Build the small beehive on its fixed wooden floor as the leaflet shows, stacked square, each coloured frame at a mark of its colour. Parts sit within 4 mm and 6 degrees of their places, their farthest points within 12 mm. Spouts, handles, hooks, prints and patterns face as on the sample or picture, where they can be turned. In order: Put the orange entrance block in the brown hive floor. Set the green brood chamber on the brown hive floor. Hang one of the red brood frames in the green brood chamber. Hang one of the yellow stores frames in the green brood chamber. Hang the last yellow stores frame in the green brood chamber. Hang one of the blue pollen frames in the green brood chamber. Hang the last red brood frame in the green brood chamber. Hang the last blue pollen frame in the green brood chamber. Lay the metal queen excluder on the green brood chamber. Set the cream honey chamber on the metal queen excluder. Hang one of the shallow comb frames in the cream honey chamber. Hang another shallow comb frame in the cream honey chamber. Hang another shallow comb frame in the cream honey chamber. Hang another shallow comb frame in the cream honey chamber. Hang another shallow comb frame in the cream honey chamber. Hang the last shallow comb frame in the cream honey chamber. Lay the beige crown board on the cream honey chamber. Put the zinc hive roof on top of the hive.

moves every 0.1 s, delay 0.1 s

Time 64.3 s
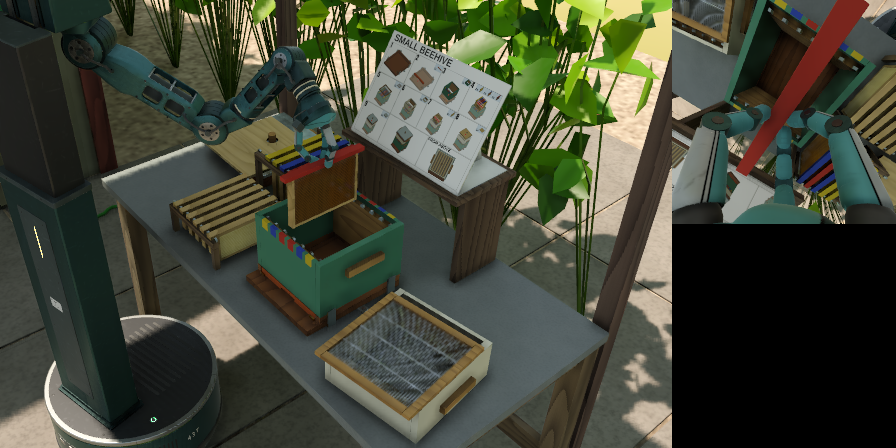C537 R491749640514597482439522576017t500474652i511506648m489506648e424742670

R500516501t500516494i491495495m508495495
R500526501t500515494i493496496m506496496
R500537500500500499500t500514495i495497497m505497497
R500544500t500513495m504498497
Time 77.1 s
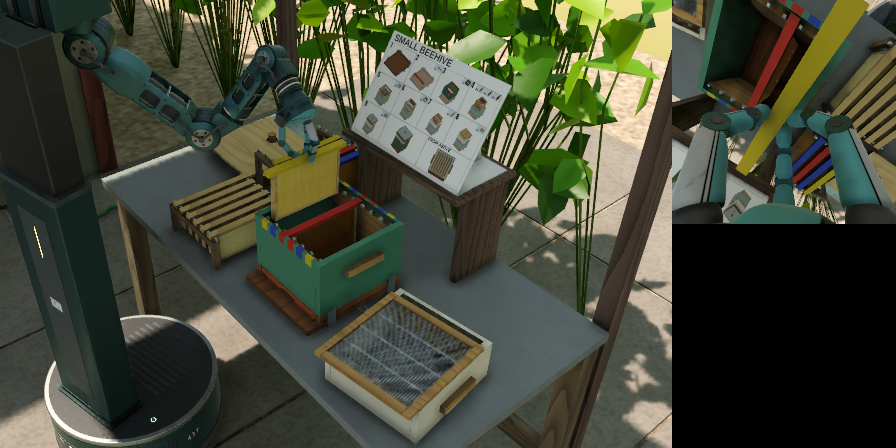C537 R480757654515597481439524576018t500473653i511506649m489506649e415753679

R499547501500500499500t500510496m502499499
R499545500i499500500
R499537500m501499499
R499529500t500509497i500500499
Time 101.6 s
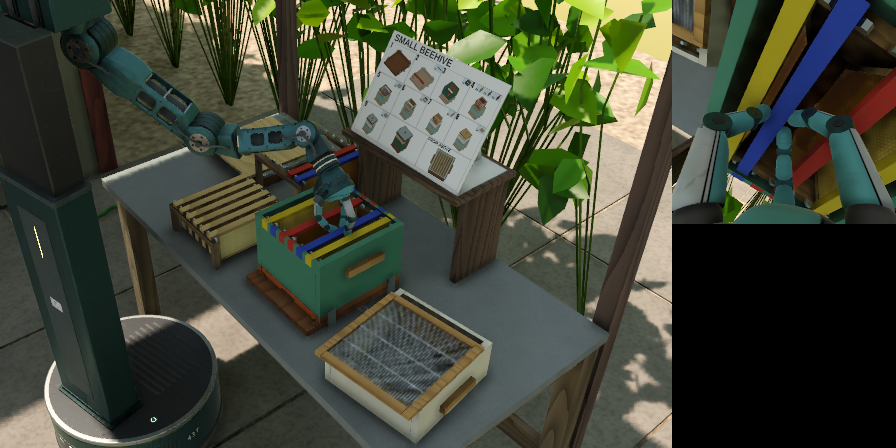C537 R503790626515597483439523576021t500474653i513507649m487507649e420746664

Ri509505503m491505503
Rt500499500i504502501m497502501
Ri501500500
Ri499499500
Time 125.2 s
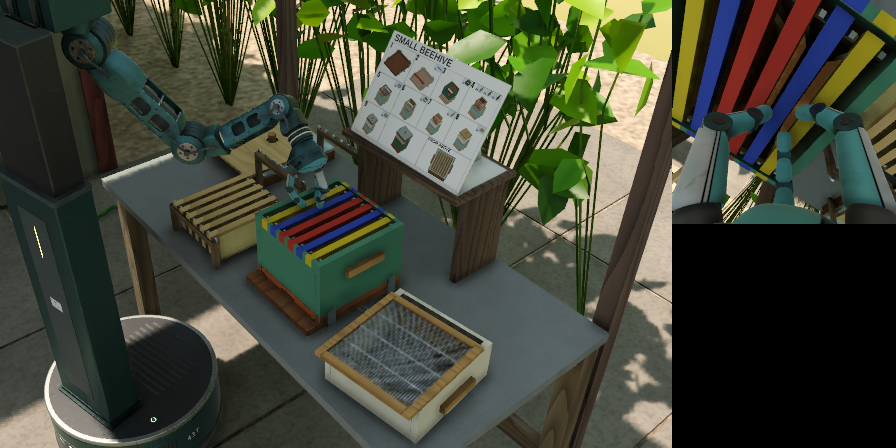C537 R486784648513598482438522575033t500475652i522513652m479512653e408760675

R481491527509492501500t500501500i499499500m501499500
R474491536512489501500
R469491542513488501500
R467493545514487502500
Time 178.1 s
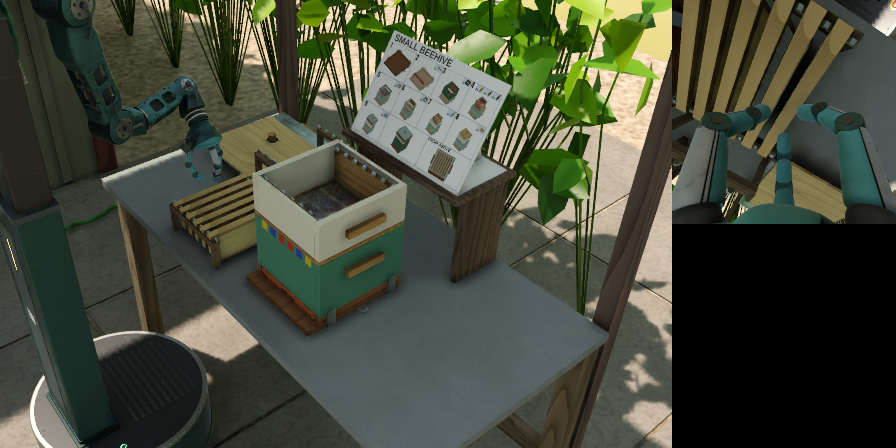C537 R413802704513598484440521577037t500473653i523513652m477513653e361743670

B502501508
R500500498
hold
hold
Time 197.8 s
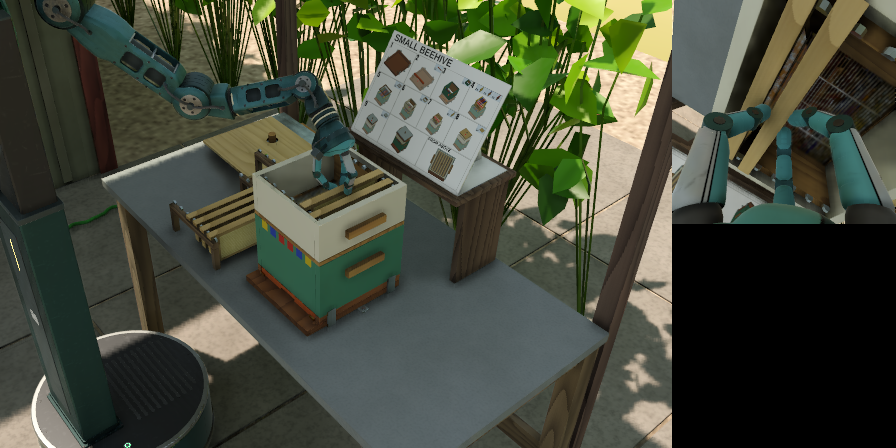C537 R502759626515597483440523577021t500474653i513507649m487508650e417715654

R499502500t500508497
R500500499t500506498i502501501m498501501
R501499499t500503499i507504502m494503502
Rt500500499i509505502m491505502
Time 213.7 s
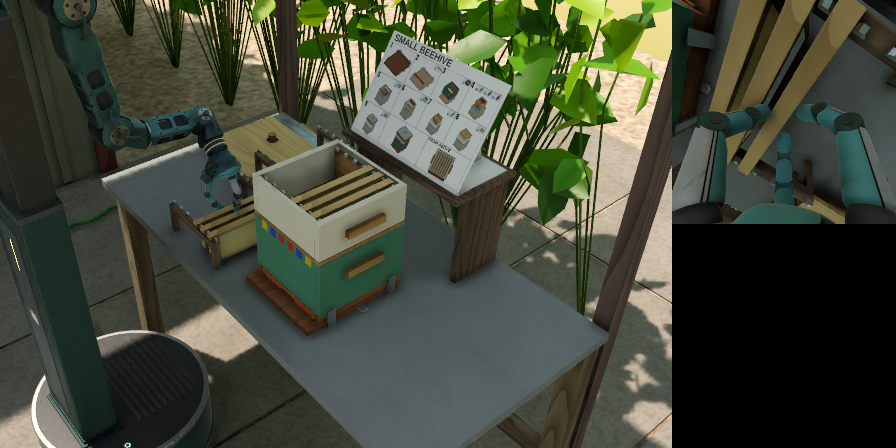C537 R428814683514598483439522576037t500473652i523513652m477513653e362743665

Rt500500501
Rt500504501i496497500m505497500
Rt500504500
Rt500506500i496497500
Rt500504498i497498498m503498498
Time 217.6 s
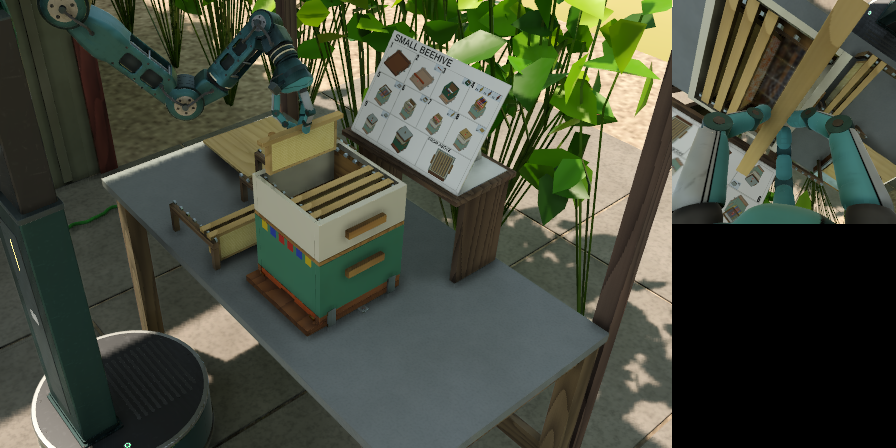C537 R480732649514597481439523576018t500474653i511506648m489506648e410722666

R523504484
R514503490500501499500
R506502496
hold
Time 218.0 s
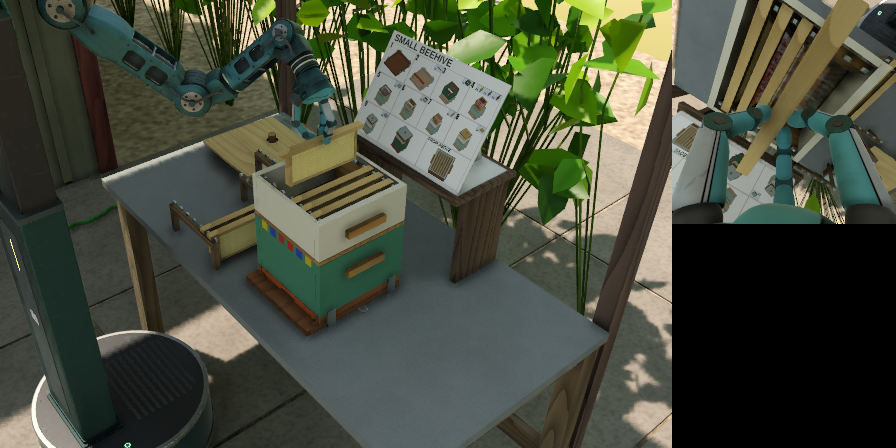C537 R491734641514597482439523576018t500474653i511506648m489506648e416717661

hold
hold
R500502500t500521490i487492491m514492491
R500507500t500518493i491495495m509495495
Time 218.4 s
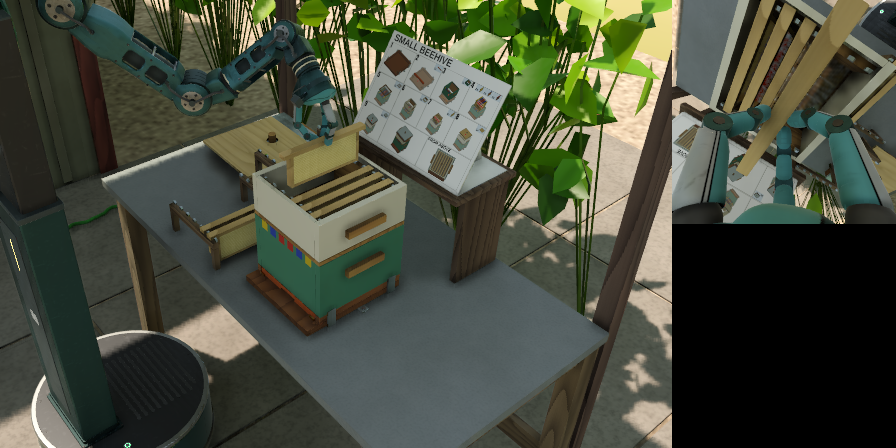C537 R491734641514597482440523576018t500474653i511506648m489506648e416717661

R500515500t500515494i494497497m506497497
R500523500500500499500t500513495i497498498m504498498
R500531500t500511496i499499499m502499499
R500536500t500510496i500500499m501500500
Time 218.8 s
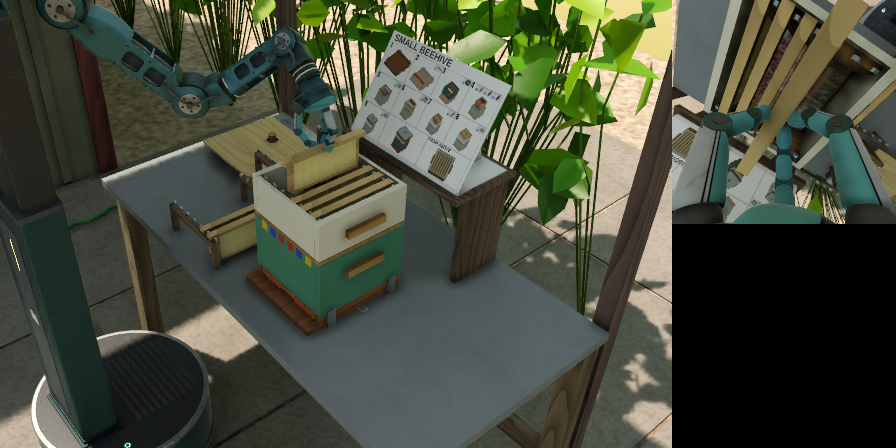C537 R491740640515597482440523576018t500474653i511507648m489506649e414719661

R500535500t500510497i501500500m499500500
R500531500t500509497
R500523500i501501501m499500500
R499517500t500508497
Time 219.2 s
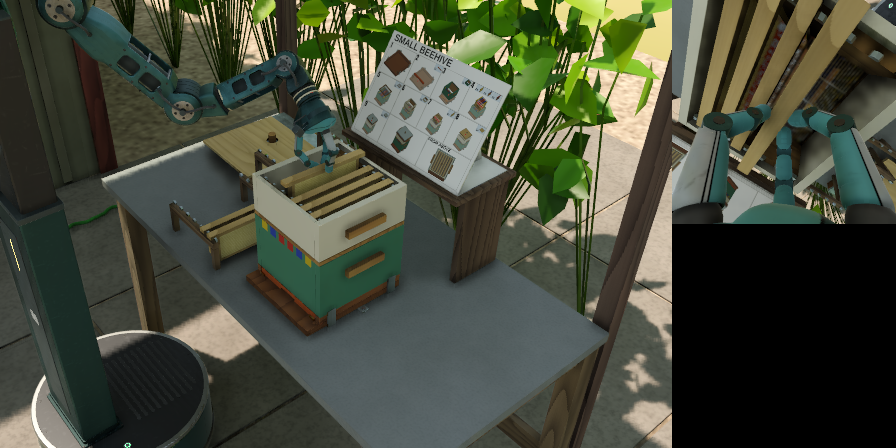C537 R491754640515597482440523576020t500474653i513507649m488507649e410723661

R500510500
R499508500i501500500m499500500
R500504500
R500503500i501500500
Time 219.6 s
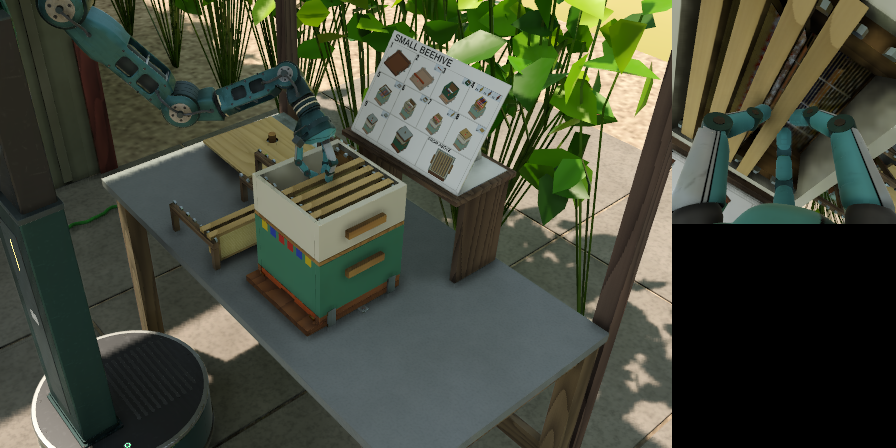C537 R491760640515597482440524576022t500474653i514508650m487508650e408724661

R501500499t500505498i502501501m498501501
R501499498501500500500t500502499i506503502m494503502
Rt500500499i508504503m492505503
R500499499i507504502m493504502
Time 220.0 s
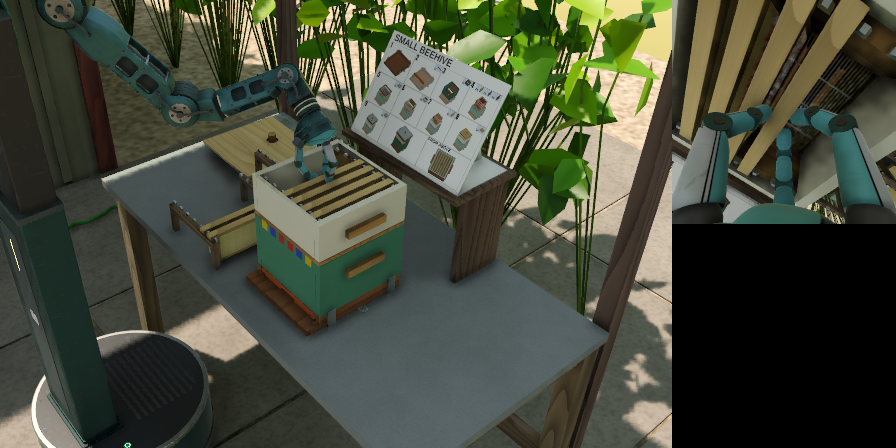C537 R492761640515597482440523576025t500474653i516509650m484509650e408724660

Rt500499500i506503502m494503502
Ri503502501m498501501
Ri501500500m499500500
R500499501
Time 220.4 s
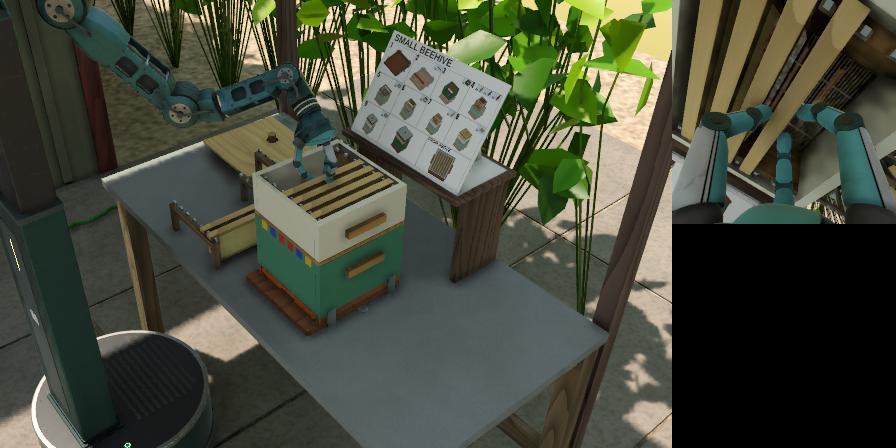C537 R492760640515597483440523577036t500474652i523513653m477513653e408724660

R499495501
R497489502
R490484506499500500500
R480481512
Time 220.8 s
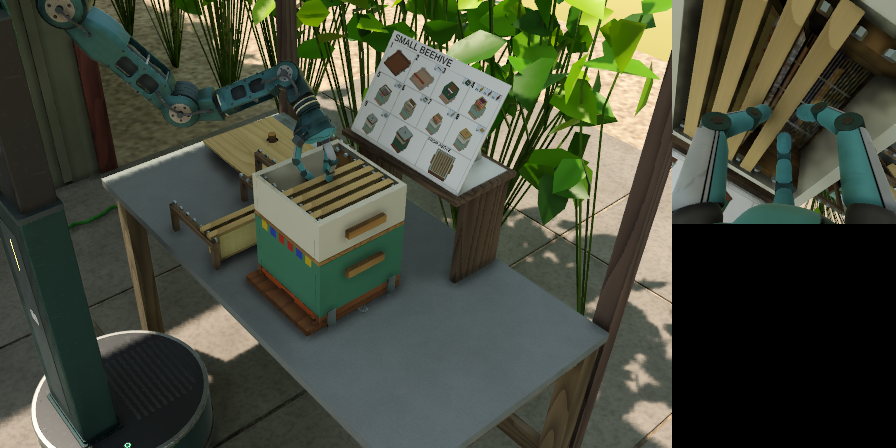C537 R491758640515597483440523577036t500474652i523513652m477513652e408724660

R468483519499499499500
R459487524499499499500
R453495528
R452501530499500501500
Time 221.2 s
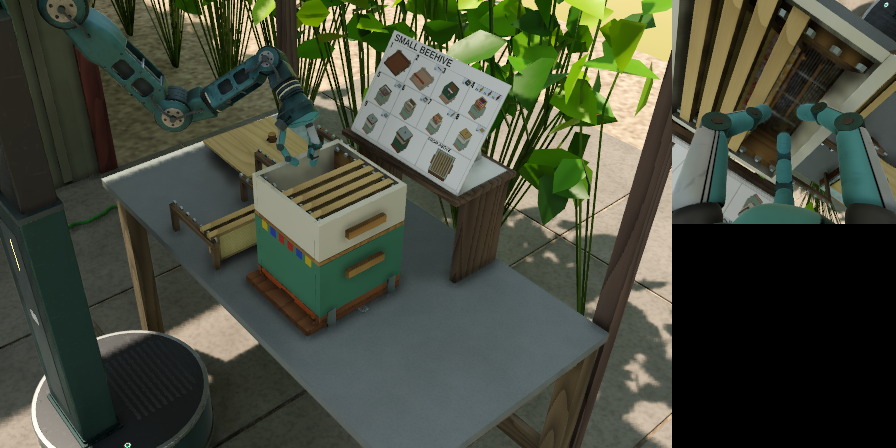C537 R480752647517597481440525576036t500474652i523513652m477513652e401729664

R453510529
R455518528
R457527526500501501500
R461534524
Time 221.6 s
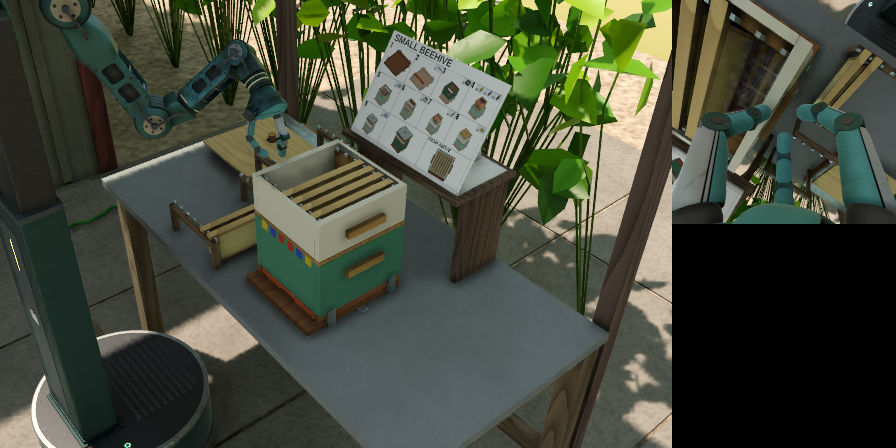C537 R460755659517597480439526575036t500474652i523513652m477513652e386737667

R466541520500501502500
R470546518
R475550515501500501500
R478552514502500501500
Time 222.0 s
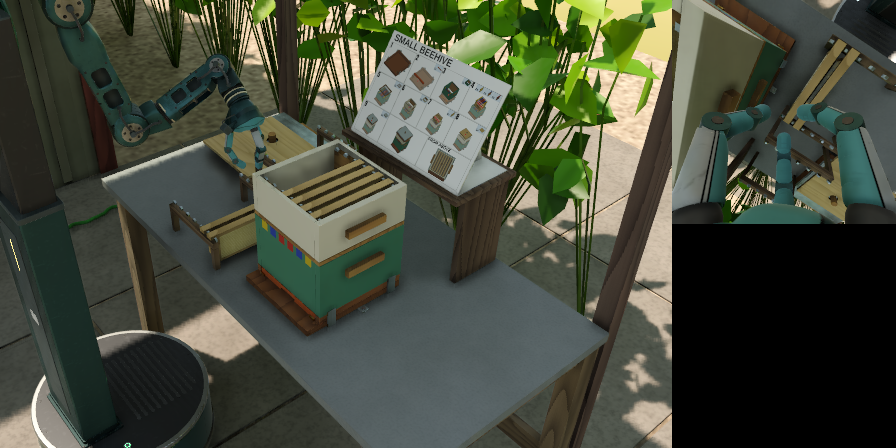C537 R446771668515597480440525576036t500474652i523513652m477513652e371742666

R481553513
R483553512501500501500
R485549510501500501500
R488542509502499501500
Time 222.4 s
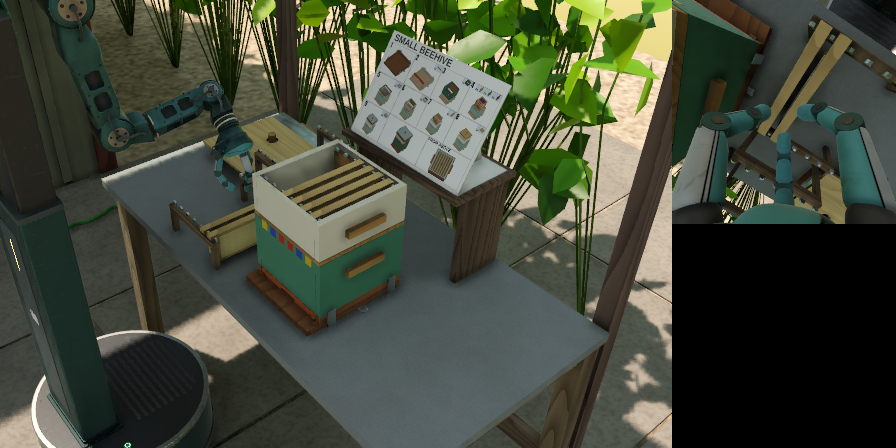C537 R438793674514597481440524576036t500474652i523513652m477513652e363743664

R492530506
R495519504
R498509502
hold
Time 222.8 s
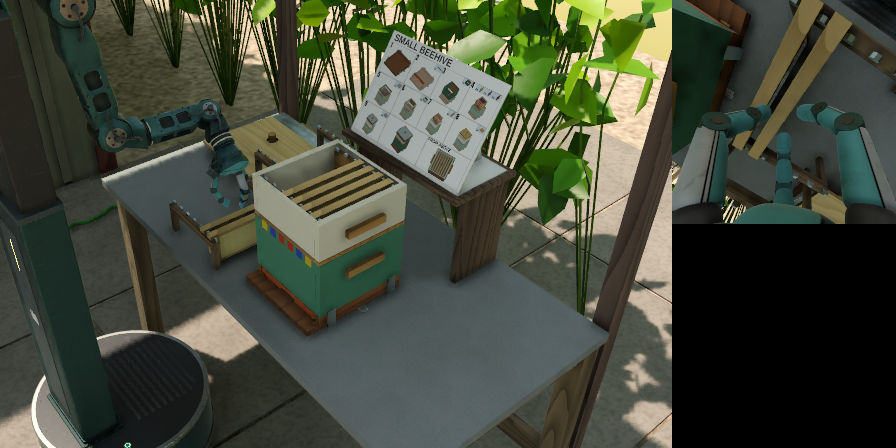C537 R434806676513598483439522576036t500474652i523513652m477513652e361744663

hold
hold
R500503500
R500506500
R500510500
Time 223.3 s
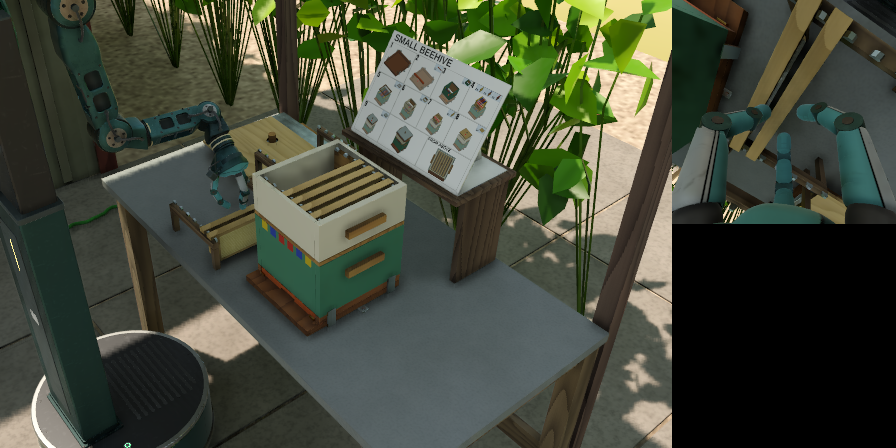C537 R434807677513598483439522576036t500474652i523513652m477513652e361744663

R500512500
R500513499
R500512500
R500508500
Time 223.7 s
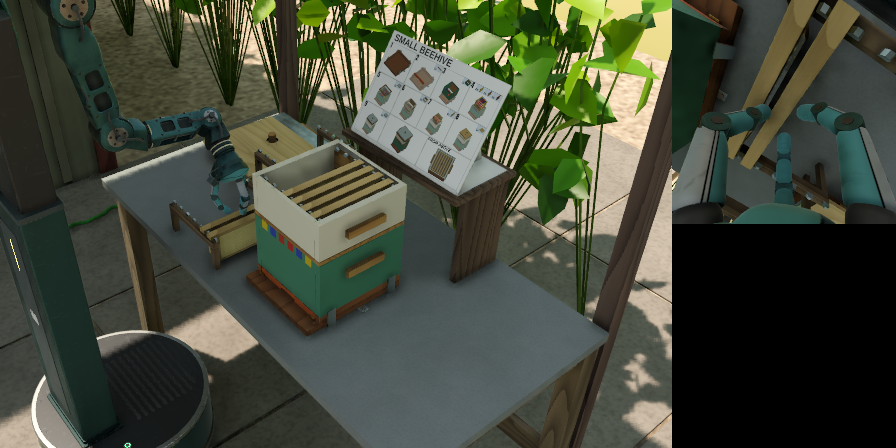C537 R434812677513598483439522576036t500474652i523513652m477513652e362743664

R500504500
R500502500
hold
hold
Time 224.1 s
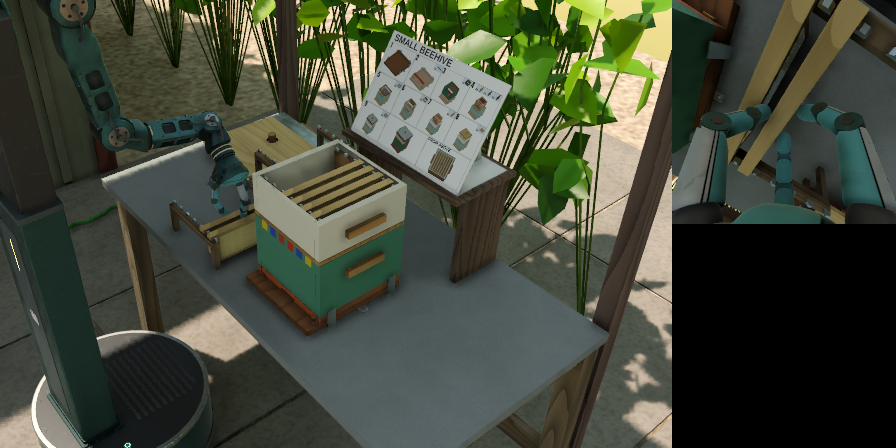C537 R434814677513598483439522576036t500473653i523513652m477513652e363743664

R500500500t500503500i498499500m502499500
Rt500505500i496498500m504498500
Rt500501500
Rt500499500i496498500m504498500
Rt500506498i495497498m505497498
Rt500515494i486492492m515492492
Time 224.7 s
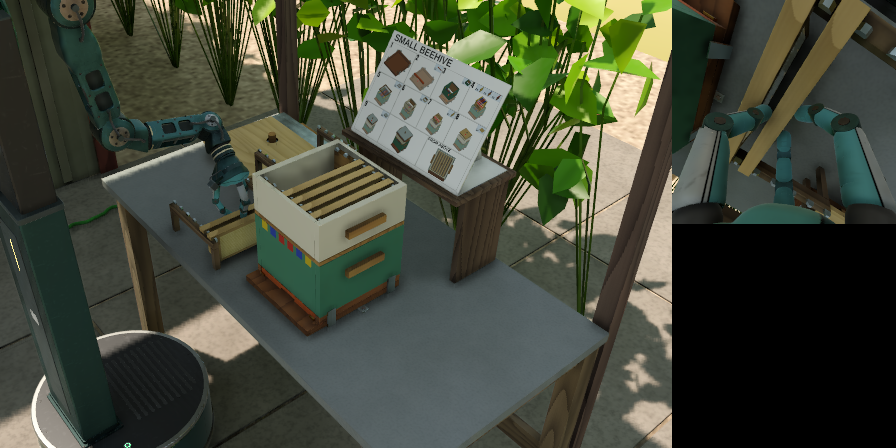C537 R434814677513598483439522576031t500474653i520511652m480511653e363743664

Rt500523490i478487486m523487486
Rt500523489i478487486m522487485
Rt500524488
Rm518489488
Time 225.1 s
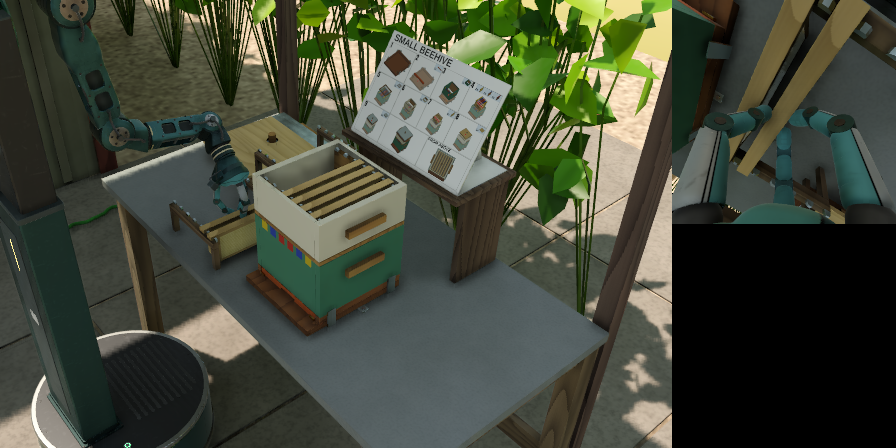C537 R434814677513598483439522576019t500475653i513507649m488507649e363743664

hold
hold
R500496501
R499491501
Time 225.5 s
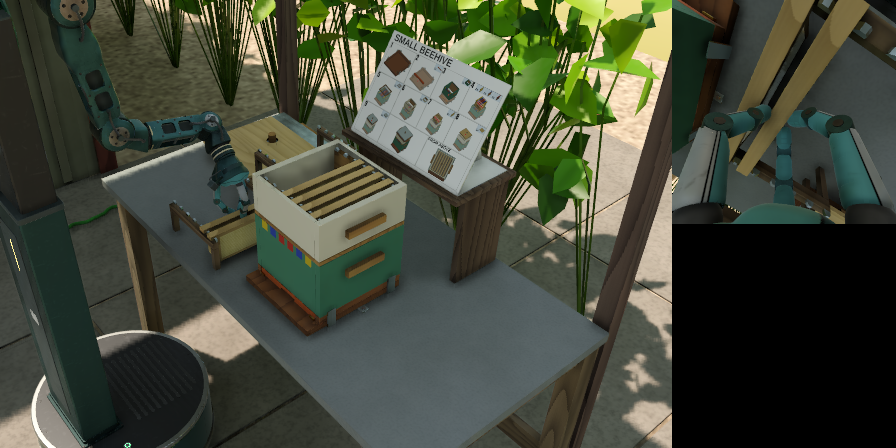C537 R434814677513598483439522576018t500475653i512507649m489507649e363743664

R498480502
R497470503499500499500
R496458504
R496450504
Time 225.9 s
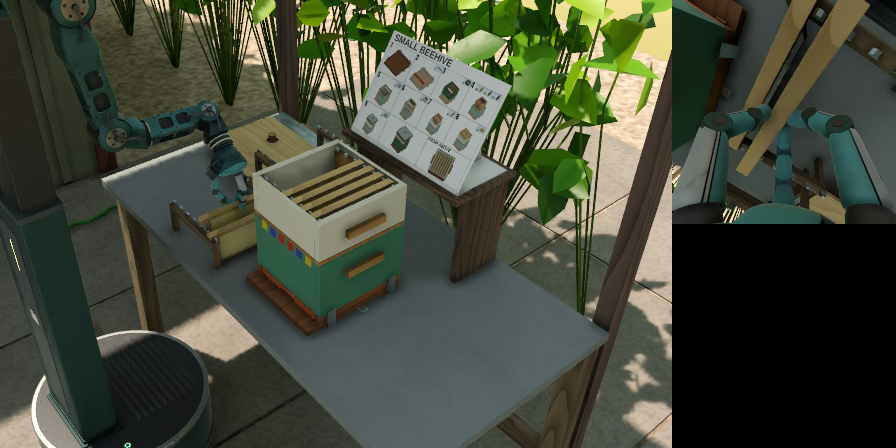C537 R433805678514597482439523576018t500475653i511507648m489507649e361744663

R498445502499500500500
R499444499498501501500
R501443496498501501500
R503443493497500501500
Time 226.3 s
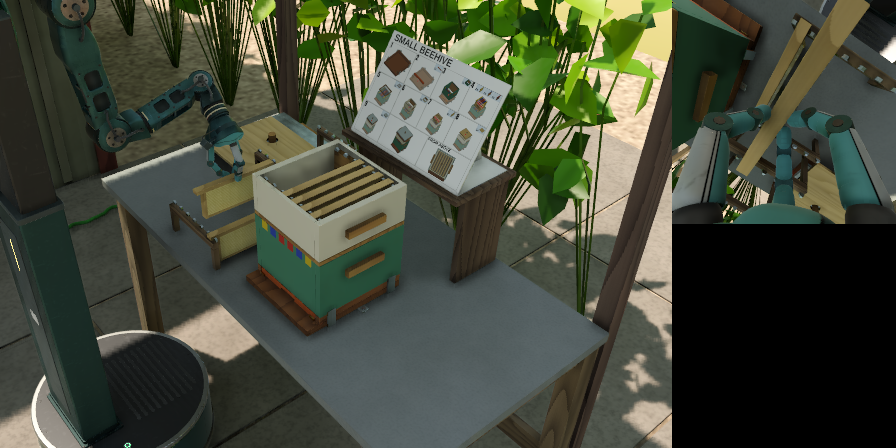C537 R432782678514597481439524576018t500475653i511507648m489506649e361744663

R506444491497500500500
R508445489496501500500
R511446488
R516448486497500500500
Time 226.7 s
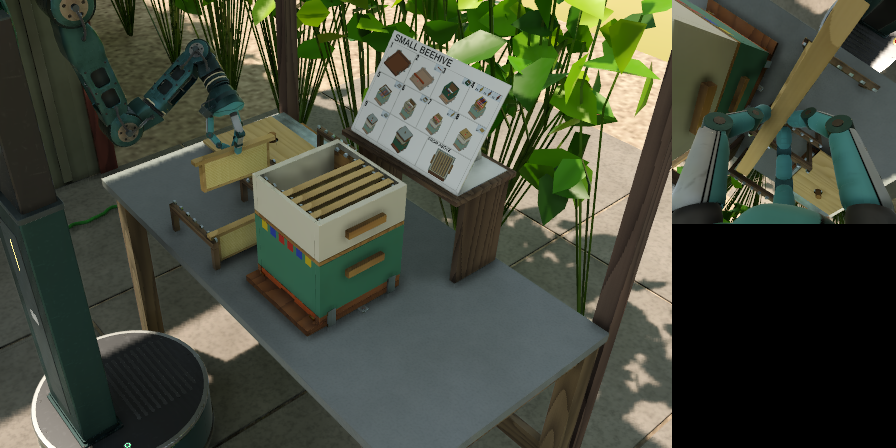C537 R434759674514596477440527575018t500474653i511506648m489506649e368742668

R524453484
R531458482
R538465480501500500500
R543472479502500499500
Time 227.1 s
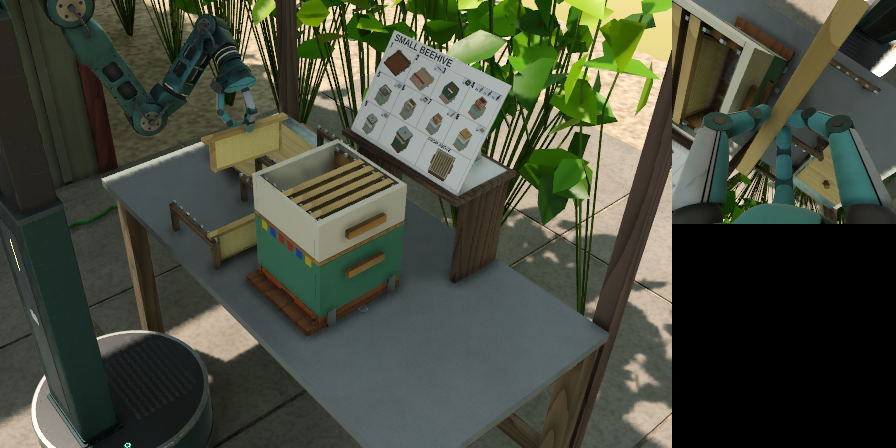C537 R445740667514596475440528575018t500474653i511506648m489506649e382737673

R547480477503500499500
R550486477503500499500
R551493477
R551498477502500499500
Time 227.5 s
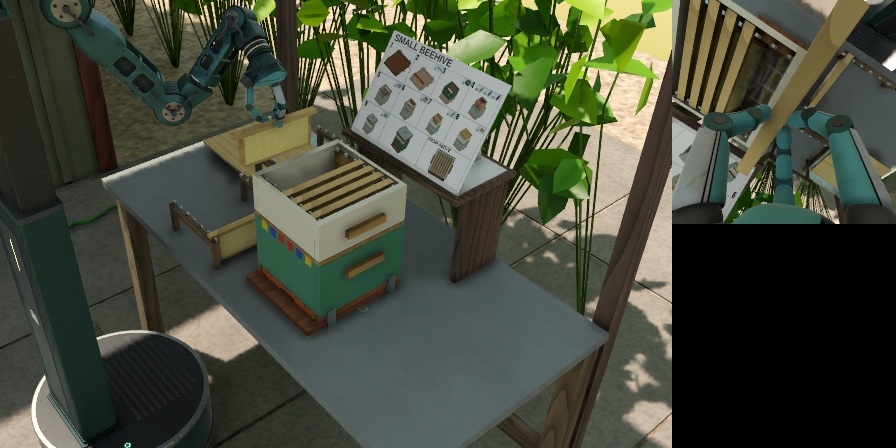C537 R464733658514597480440525576018t500474653i511506648m489506649e399729671

R546502479502500499500
R540504483
R528504488501499499500
R517503493
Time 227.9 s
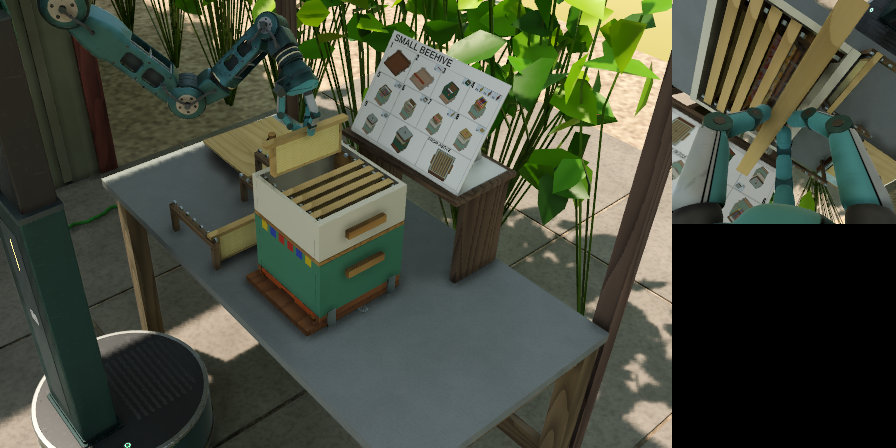C537 R483733649513597481440523577018t500474653i511506648m489506649e411721666

R508502497
hold
hold
hold
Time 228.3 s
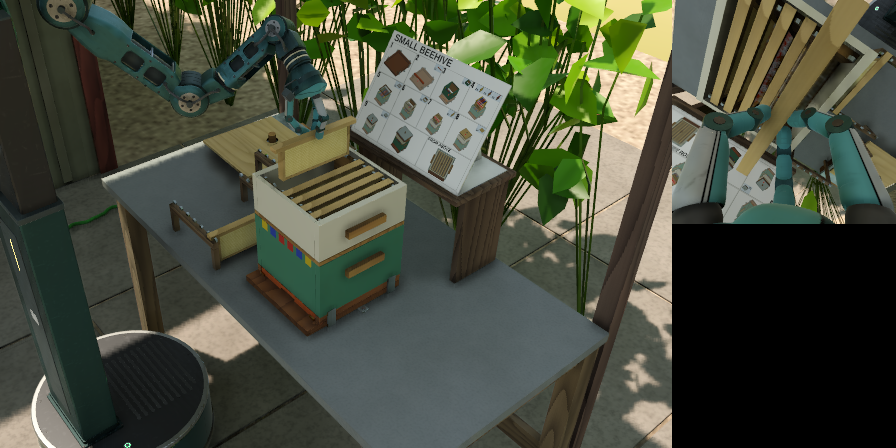C537 R486734648514597482439523576018t500474653i511506648m489506649e413719665

hold
R500503500t500523490i486492491m514492491
R500507500t500519492i491495494m510494494
R500515500t500516494i494496497m507496496
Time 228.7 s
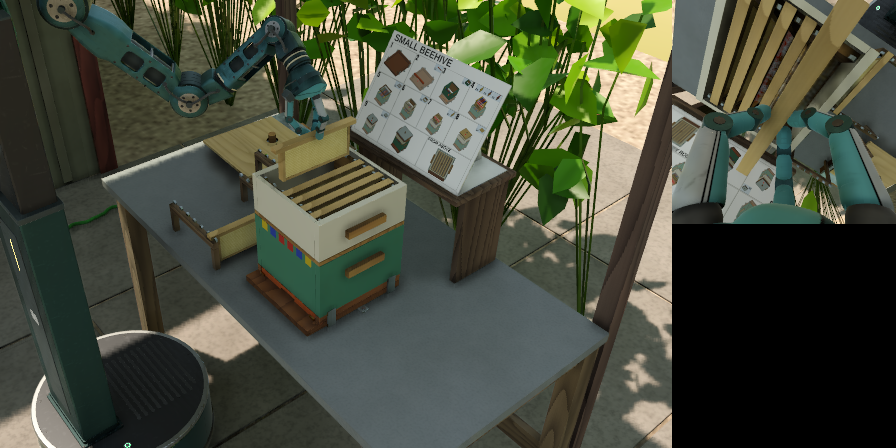C537 R486735648514597482439523576018t500474653i511506648m489506649e413720665

R500523500500500499500t500514495i496498498m504498498
R500532499t500513496i498499499m502499499
R500536499t500512496i499500500m501499500
R499535500t500511496i501500500m501500500
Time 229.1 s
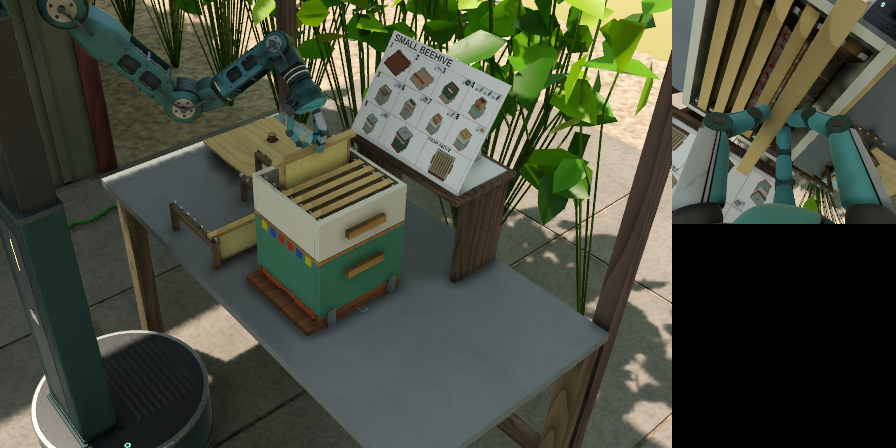C537 R486746647515597482440523576019t500474654i512507649m488507649e409723664

R499530500m500500499
R500523500t500510496i501500500m499500500
R500517500
R500511500t500509497
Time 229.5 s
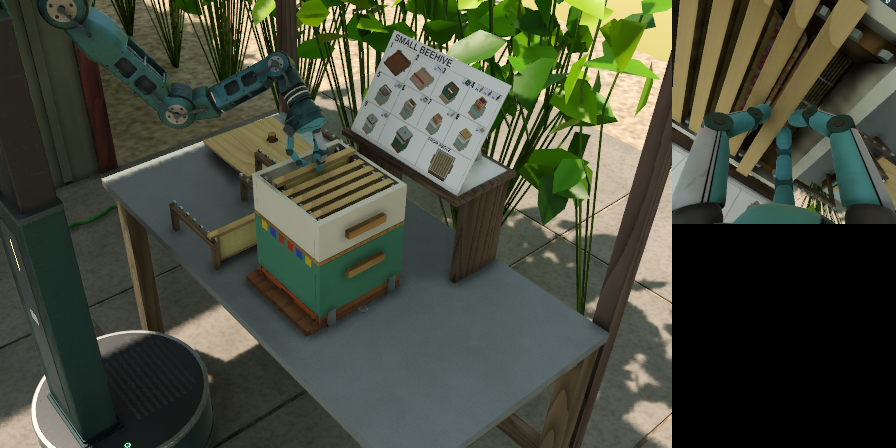C537 R486757647515597482440523576020t500474653i513507649m487507649e405726664

R500508500i501500500
R500505500
R500503500
R500500499t500507498i502501501m498501501
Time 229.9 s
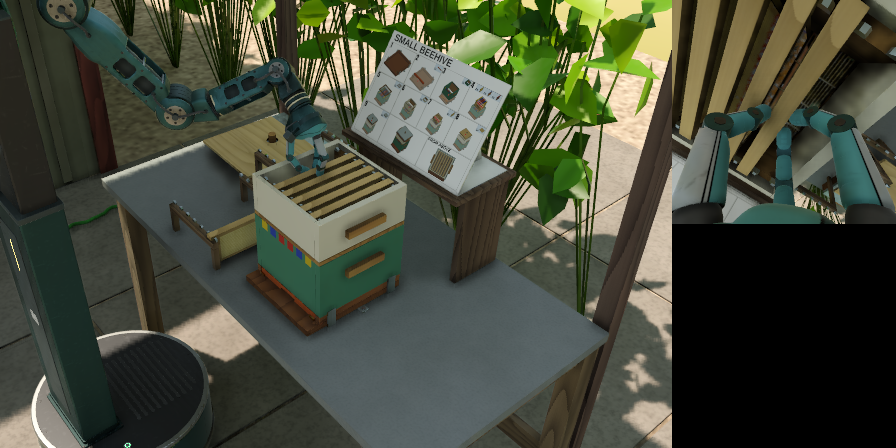C537 R486761647515597482440523576021t500474653i514508649m487508650e404727664

R501498499t500503498i506503502m494504502
Rt500500499i508505503m491505503
Ri508504502m492505502
Rt500499500i506504502m494504502
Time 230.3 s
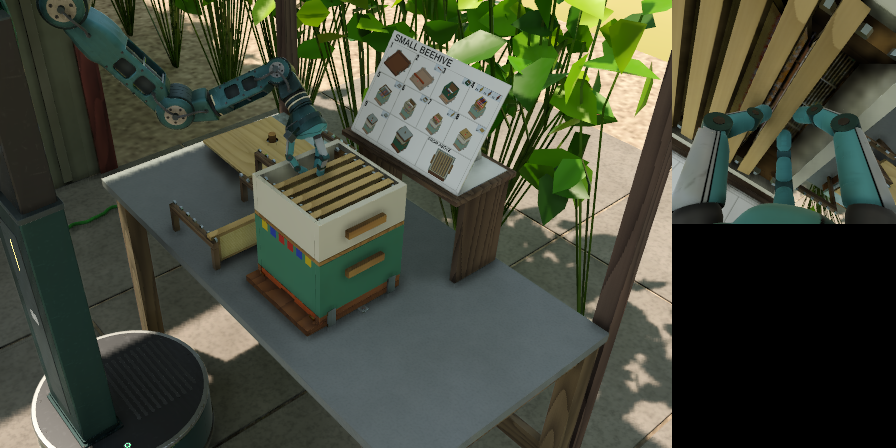C537 R486760647515597482440524576030t500474653i520511652m481511652e404727663

Ri503502501m497502501
Ri501500500m499500500
hold
R499499500
R499495500
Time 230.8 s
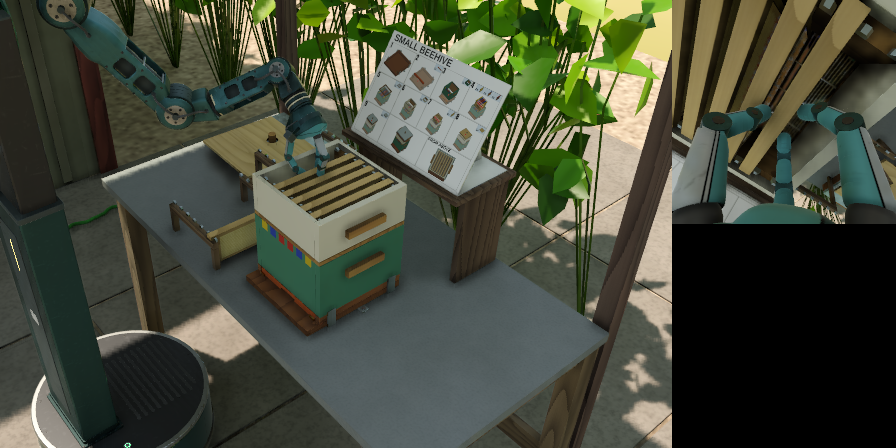C537 R486760647515597482440524576036t500474653i523513652m477513653e404727663

R496490501
R490484504
R481482509
R471484514499500499500
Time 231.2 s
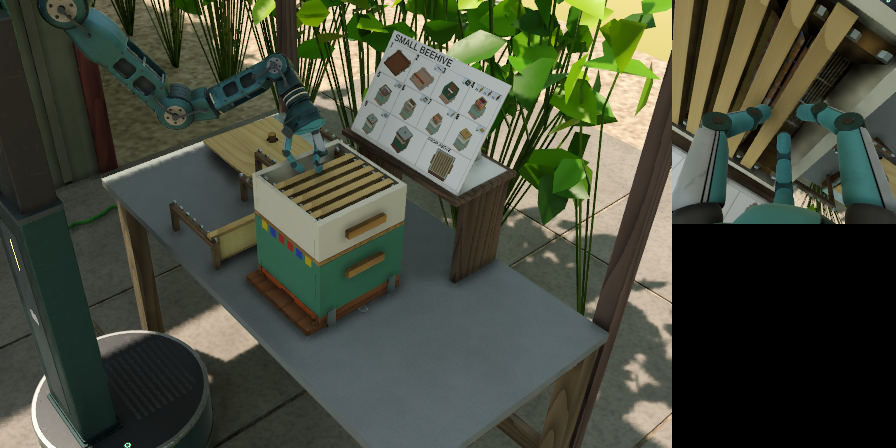C537 R485757648515597482440524576036t500474653i523513652m477513653e403727664

R463488517
R457496520
R454505521499500500500
R455515520
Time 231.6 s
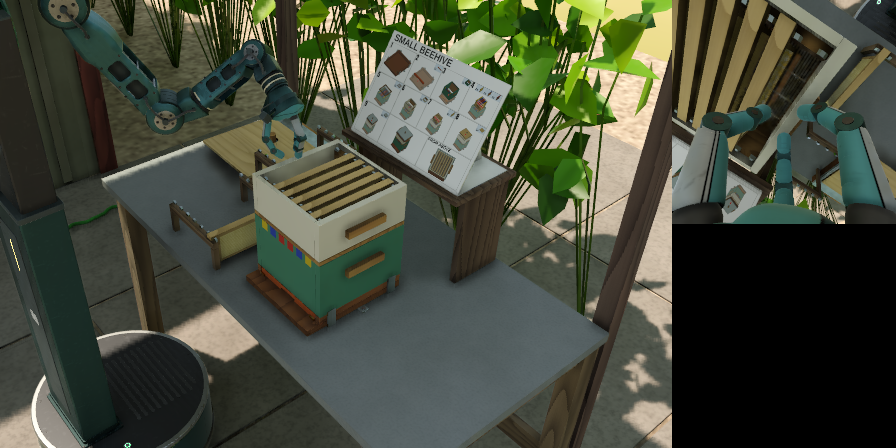C537 R471751654517597481440525576036t500474653i523513652m477513653e394733666

R459523518500500501500
R464531515
R469538513501501502500
R475544511
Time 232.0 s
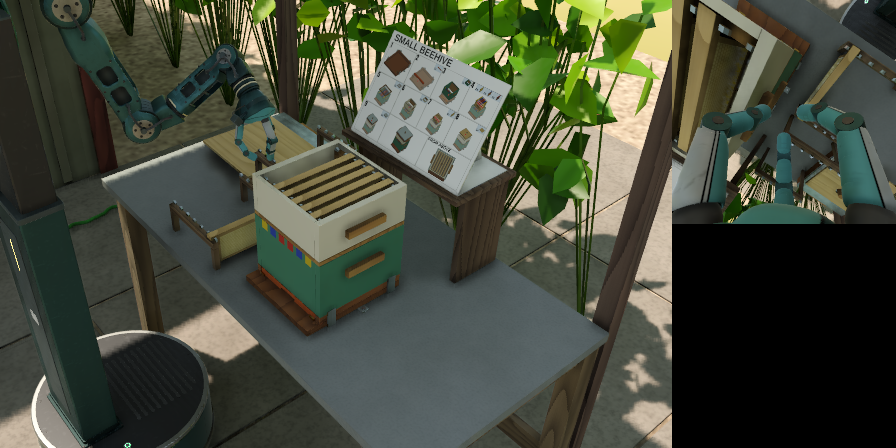C537 R454760662517597481440526576036t500474653i523513652m477513653e378740667

R480548510501501502500
R483550508
R486551507501500501500
R488552506501499501500
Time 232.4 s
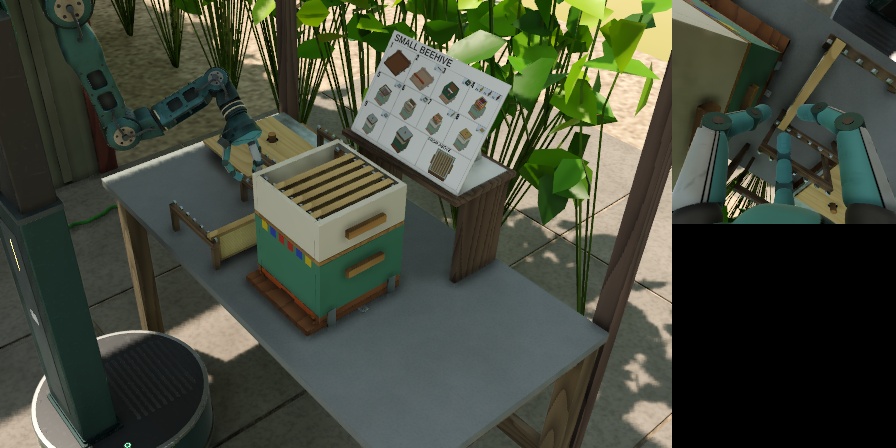C537 R444779666515597481440524577036t500474653i523513652m477513653e367743664

R491549506
R493544505
R495535504501500500500
R496524503
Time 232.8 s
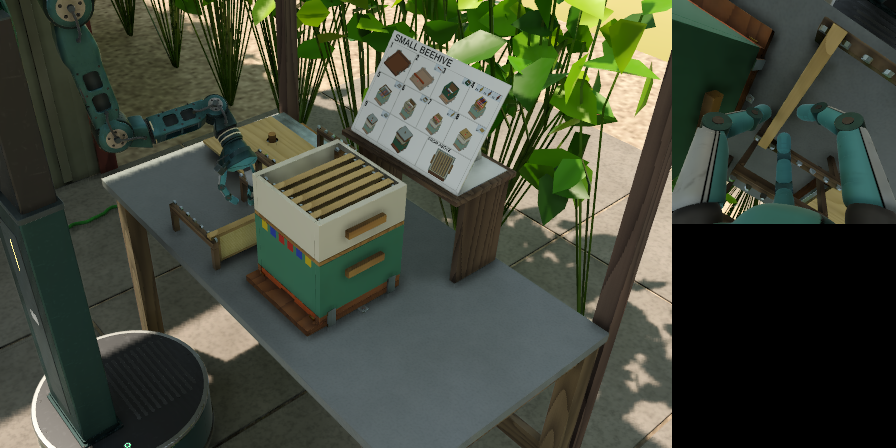C537 R440800669514597482440523576036t500474653i523513652m477513653e363743663

R497514502
R499507501
hold
hold
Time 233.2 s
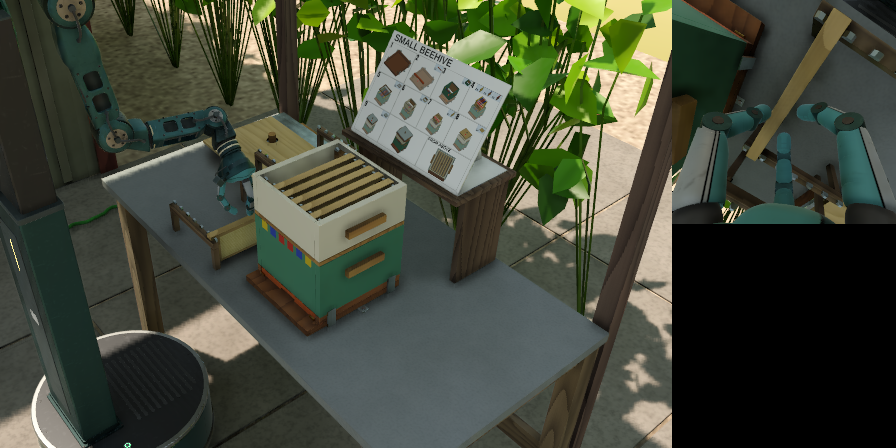C537 R439807670514598483439522576036t500474653i523513652m477513653e363743663

R500502500
R500505500
R500510500
R500513500
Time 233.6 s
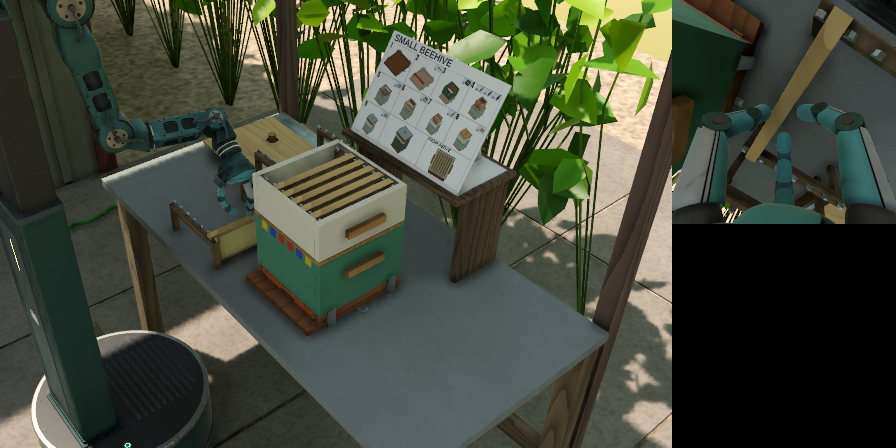C537 R439808670514598483440522577036t500474653i523513652m477513653e363743663

R500513500
R500511500
R501508500
hold
